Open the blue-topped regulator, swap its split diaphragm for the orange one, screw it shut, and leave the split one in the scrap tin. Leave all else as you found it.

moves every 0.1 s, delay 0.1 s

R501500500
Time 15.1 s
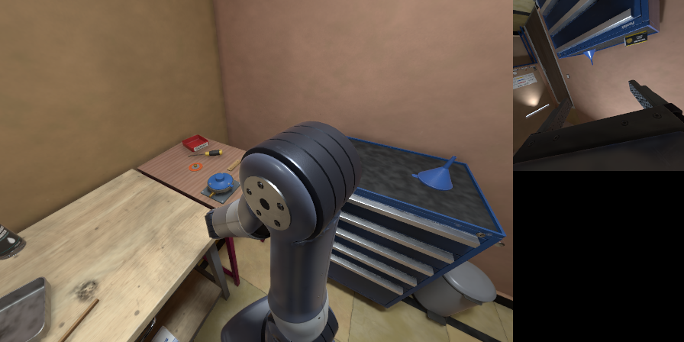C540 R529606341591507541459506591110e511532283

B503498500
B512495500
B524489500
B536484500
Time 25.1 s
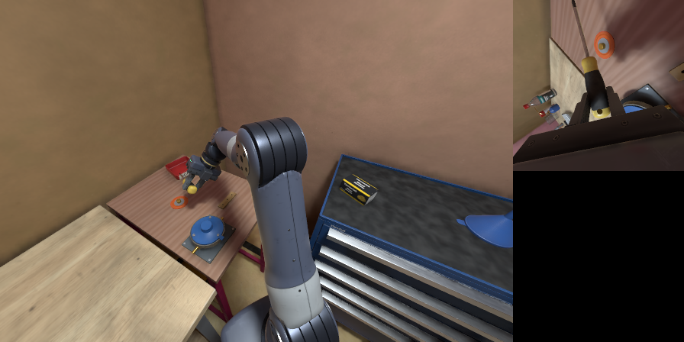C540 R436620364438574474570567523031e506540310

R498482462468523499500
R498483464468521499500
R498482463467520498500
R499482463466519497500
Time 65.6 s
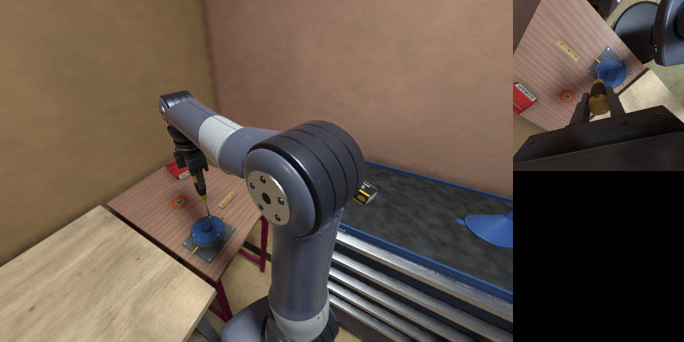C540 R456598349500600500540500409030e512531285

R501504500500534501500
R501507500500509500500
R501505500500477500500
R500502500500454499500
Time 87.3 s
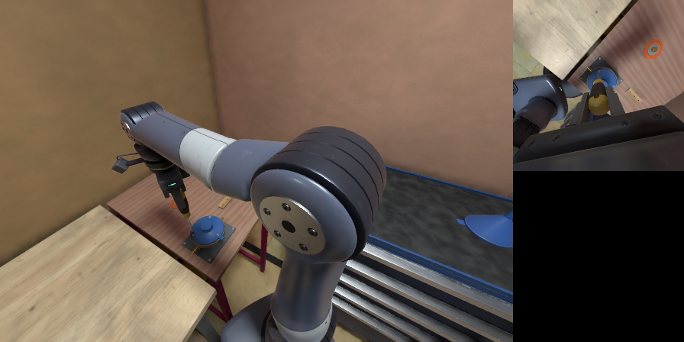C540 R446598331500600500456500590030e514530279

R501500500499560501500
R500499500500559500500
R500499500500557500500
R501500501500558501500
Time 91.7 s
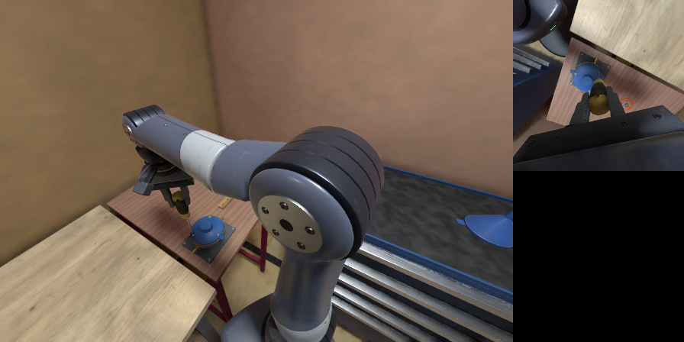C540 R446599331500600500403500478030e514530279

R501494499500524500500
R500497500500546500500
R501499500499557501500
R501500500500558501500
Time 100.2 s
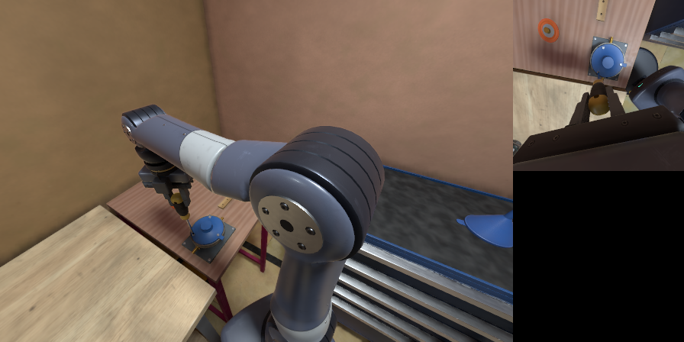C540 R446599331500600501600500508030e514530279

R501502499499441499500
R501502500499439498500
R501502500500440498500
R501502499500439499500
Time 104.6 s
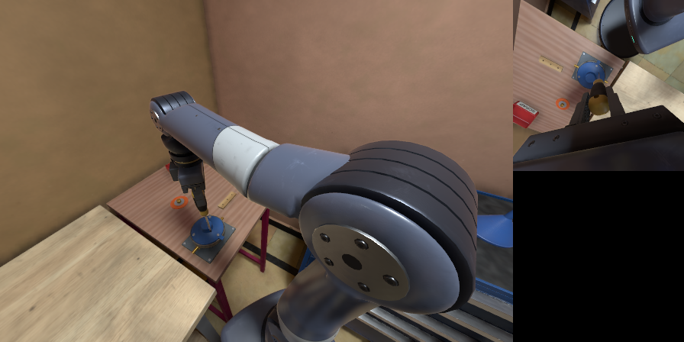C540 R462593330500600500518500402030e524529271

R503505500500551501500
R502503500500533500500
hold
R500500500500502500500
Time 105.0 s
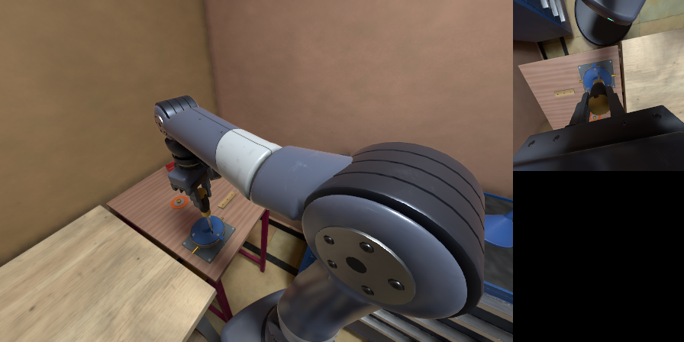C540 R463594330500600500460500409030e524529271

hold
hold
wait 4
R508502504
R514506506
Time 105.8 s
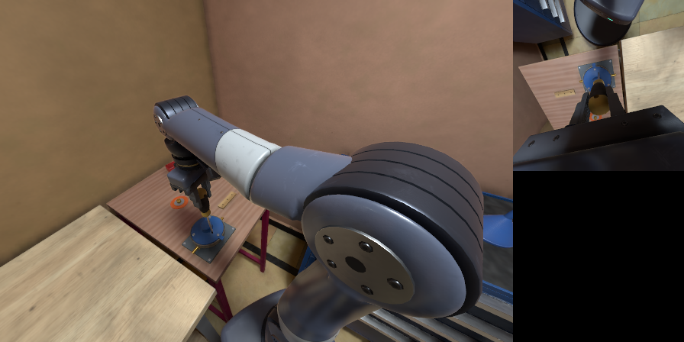C540 R463594330500600500459500409030e524529271

R511507504
R504507501
R501506500
R500507500
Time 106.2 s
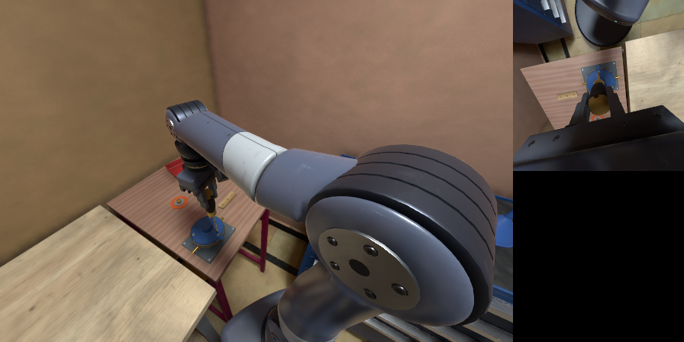C540 R466597331500600500459500409030e525529270

R500507501
R501506500500496500500
R501503500500476500500
R500502500501455499500
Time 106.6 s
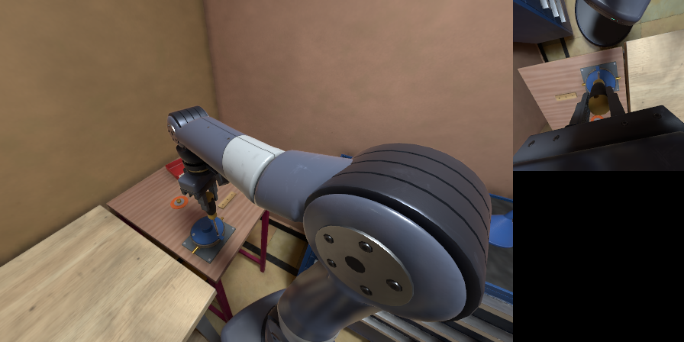C540 R466600332500600500461500408030e525529270

R500502500500444499500
R500502500500441499500
R501502500500441499500
R501502500500441499500
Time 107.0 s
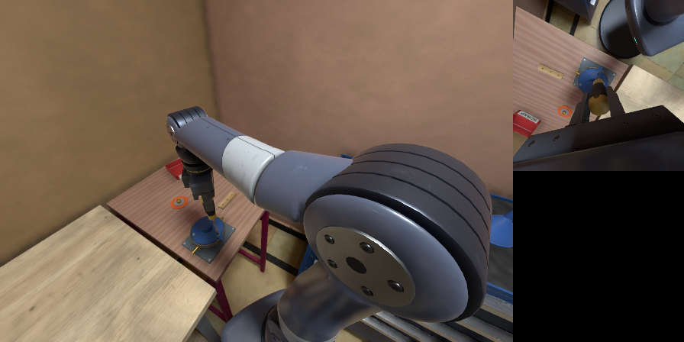C540 R466600332500600500534500406030e525529270

R501502500500441499500
R501502500500442499500
R501502500500441499500
R501502500499441499500
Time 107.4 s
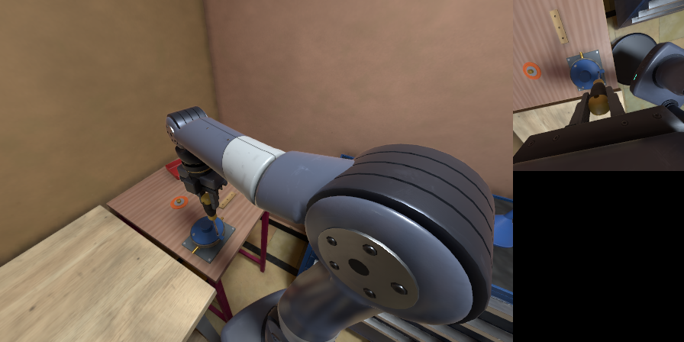C540 R466600331500600501594500465030e525529270

R501502500499442499500
R501502500500442499500
R501502499500442499500
R501502500500442499500
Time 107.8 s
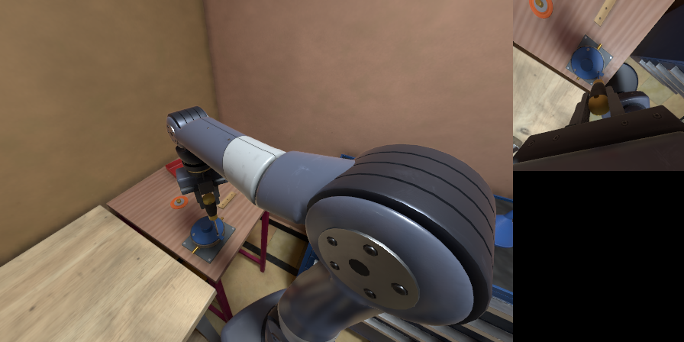C540 R466600331500600501587500550030e525529270

R501502500500441499500
R501502500500441499500
R501502500500442499500
R501502500500441498500
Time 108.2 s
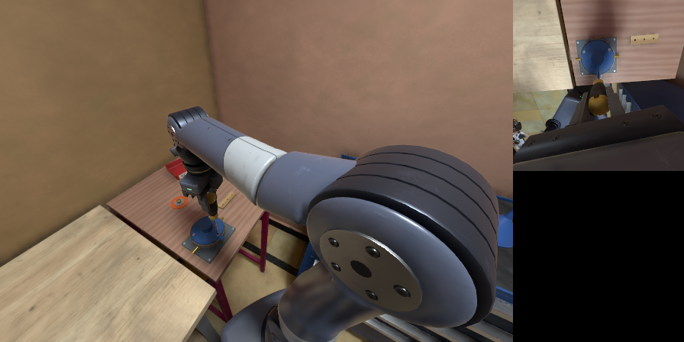C540 R466600331499600501519499598030e525529270

R501502500500441498500
R501502500500442499500
R502502500500441499500
R501502500500443499500
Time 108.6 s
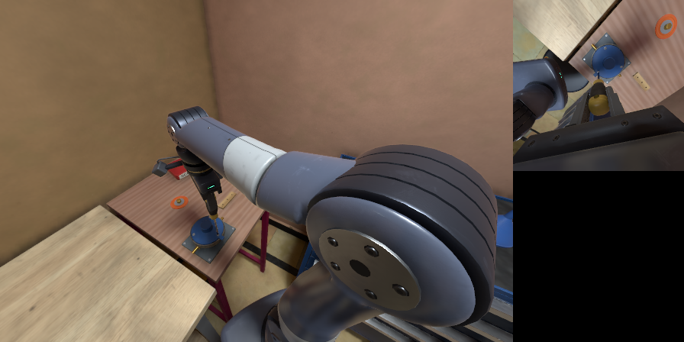C540 R466600331499600500436499577030e525529270

R501502500500442498500
R501502501500446499500
R501502501500465499500
R501502500500488499500
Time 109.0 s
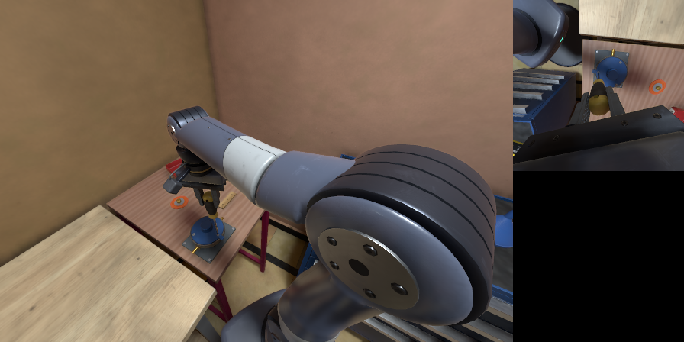C540 R466600332499600500400499504030e525529270

hold
hold
R501498500
R501494500500504500500
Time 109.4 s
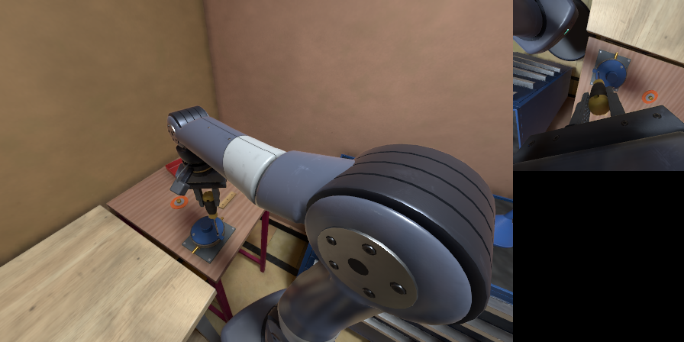C540 R466600332500600500400500493030e525529270

R501494500500524500500
R501497500500546500500
R501499500500557501500
R501500500500558501500
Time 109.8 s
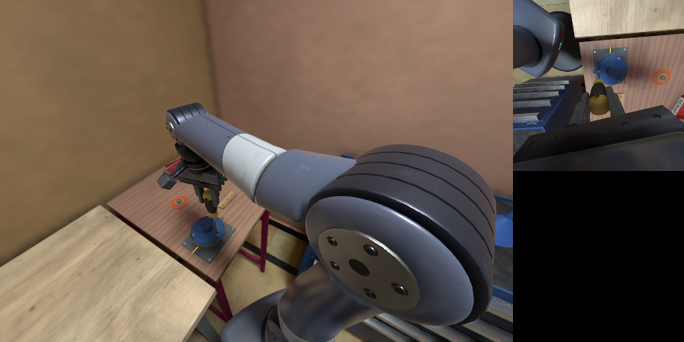C540 R466598331500600500408500539030e525529270

R501500500500558501500
R500500500500558501500
R500499500500559501500
R501499500499558501500
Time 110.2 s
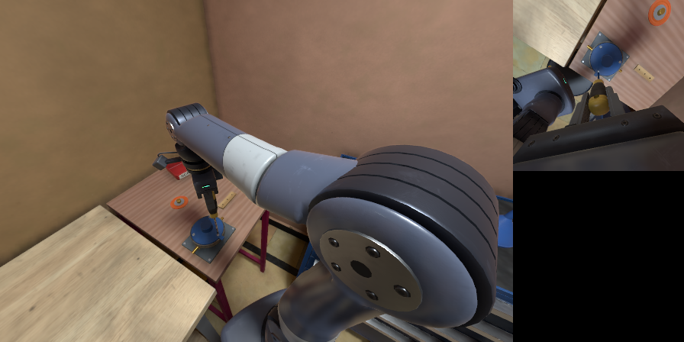C540 R466598331500600500471500596030e525529270

R501500500499559501500
R500500500500558501500
R500500500500558501500
R501499500500558501500
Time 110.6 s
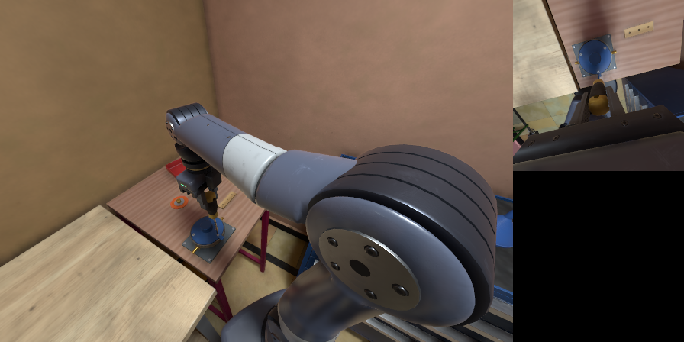C540 R466598331500600500556500583030e525529270

R501499500500558501500
R500499500500559501500
R500500500499558501500
R501500500499559501500
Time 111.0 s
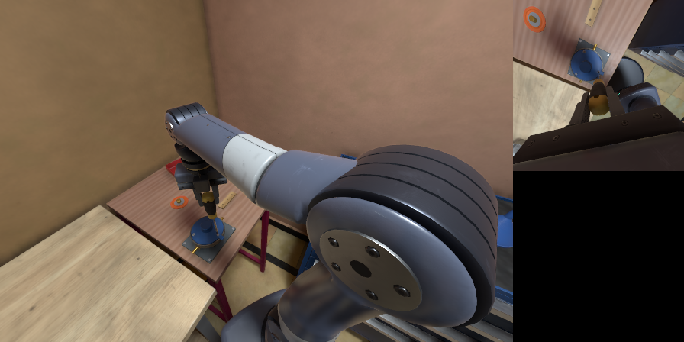C540 R466598331500600500599500510030e525529270

R501500501500559501500
R501500501500558501500
R501500500500558501500
R501499500500560500500
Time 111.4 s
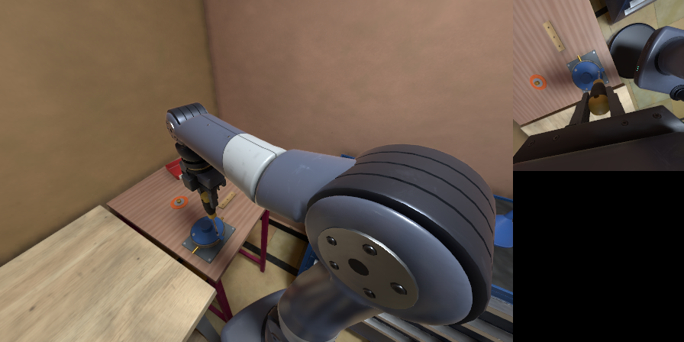C540 R466598332500600500571500430030e525529270

R500499500500559500500
R500500500500555501500
R501504500500534501500
R501507500500508500500
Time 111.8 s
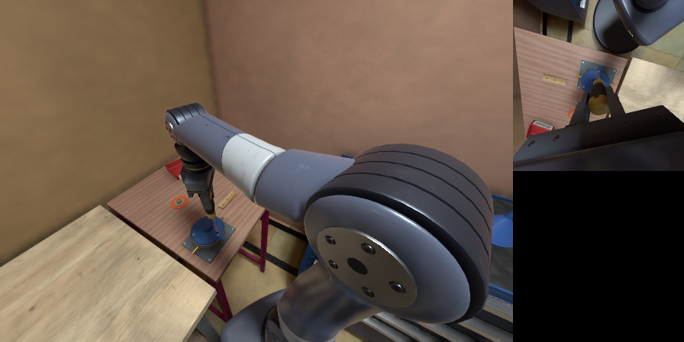C540 R466598331500600500498500400030e525529270

R501506500500477500500
R501502500500453500500
R500502500500443499500
R500502500500441499500
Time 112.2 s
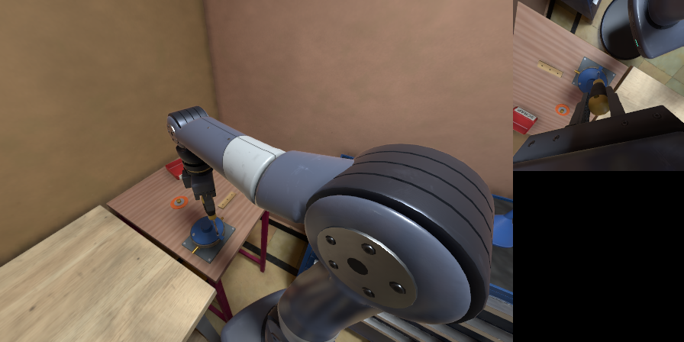C540 R466600332500600500538500407030e525529270

R500502500500440499500
R501502500500441500500
R501502500500439499500
R501502500500440499500
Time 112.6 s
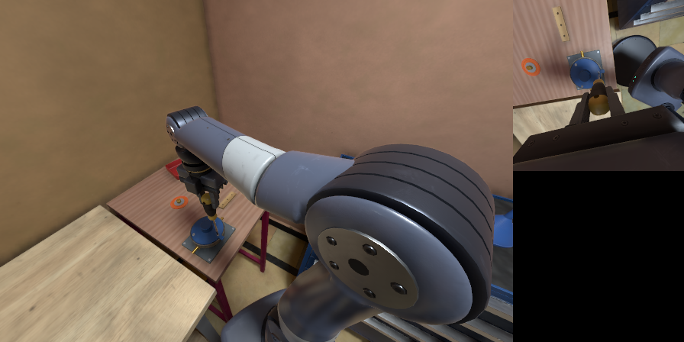C540 R466600331500600501595500470030e525529270

R501502500500440499500
R501502500499440499500
R501502500500440499500
R501502500500440499500
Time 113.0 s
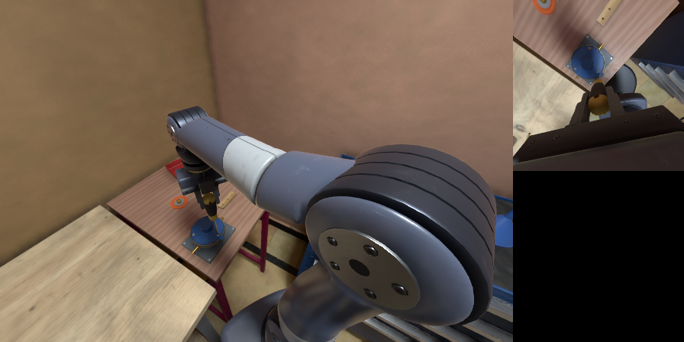C540 R466600331500600500583500556030e525529270

R501502500500441499500
R501502500500441499500
R501502500500441499500
R501502500500439499500
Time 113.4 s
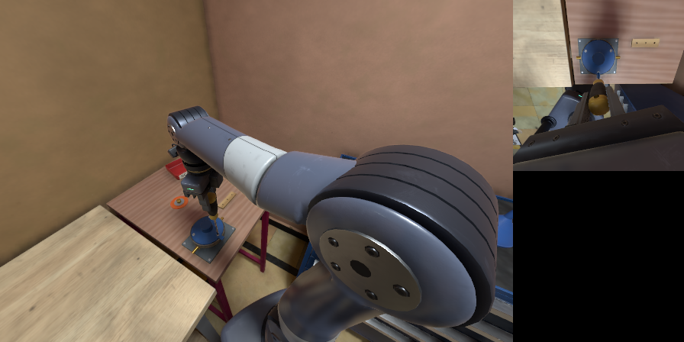C540 R466600331499600500512500599030e525529270

R501502500500439498500
R501502500500440498500
R501502500500441499500
R501502500500440499500
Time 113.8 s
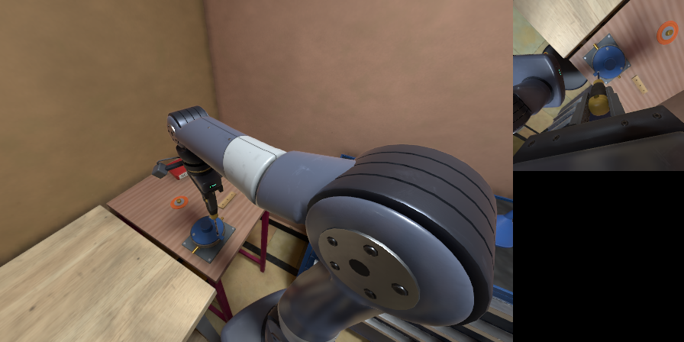C540 R466599331500600500430500572030e525529270

R501502500500440499500
R501502500500445499500
R501502500500464499500
R501502500500487499500
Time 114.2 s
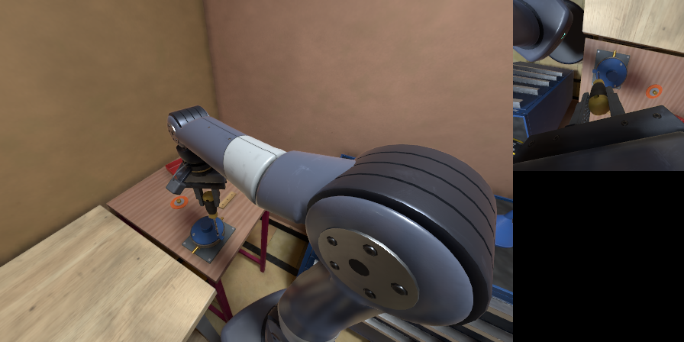C540 R466599331500600500400500498030e525529270

hold
hold
R501498500
R501494500500504500500
R501494500500524500500
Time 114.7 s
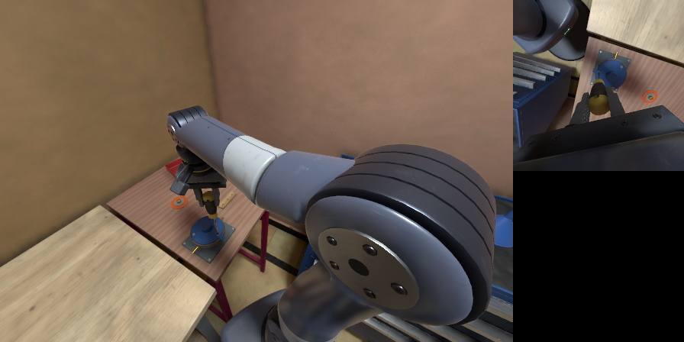C540 R466599331500600500400500493030e525529270

R501497500500546501500
R501500500500556501500
R501500500500558501500
R501499500500559501500
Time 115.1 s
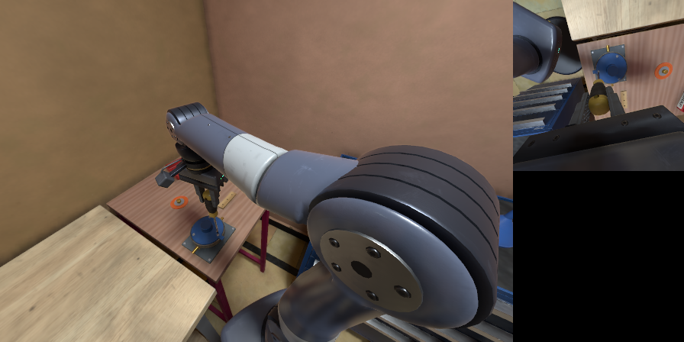C540 R466598331500600500412500548030e525529270

R500499500499558501500
R500500500499559501500
R500500500500559500500
R501500500500560500500
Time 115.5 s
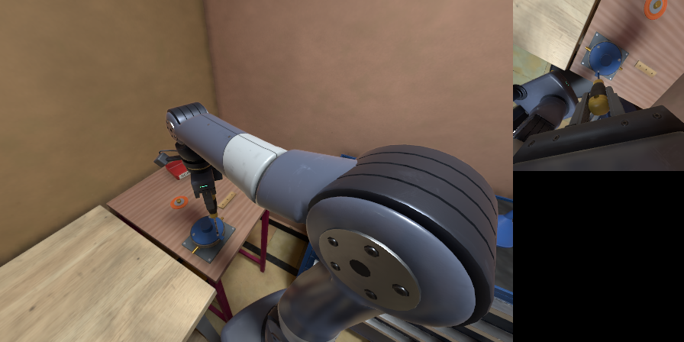C540 R466598331500600500481500598030e525529270

R501499500500559501500
R501499500500558501500
R500500500500559501500
R500500500500560501500
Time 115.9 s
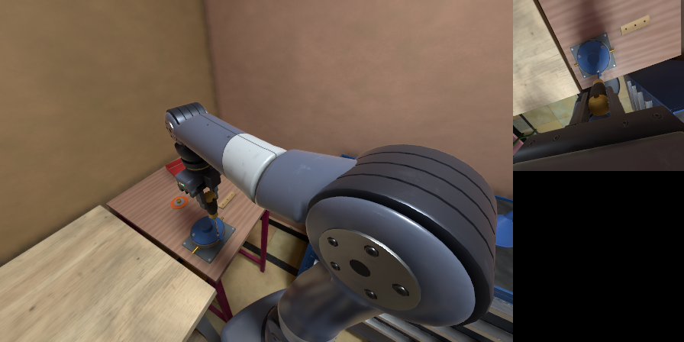C540 R466598331500600500563500577030e525529270

R500500500500558501500
R501499500500558501500
R501500501500559501500
R501500501500558501500
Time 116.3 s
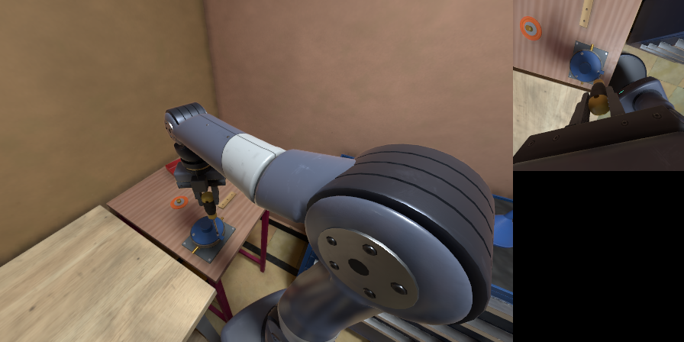C540 R466598331500600500600500498030e525529270

R500500500500560501500
R501499500500559501500
R501499500500559501500
R501499500500558501500
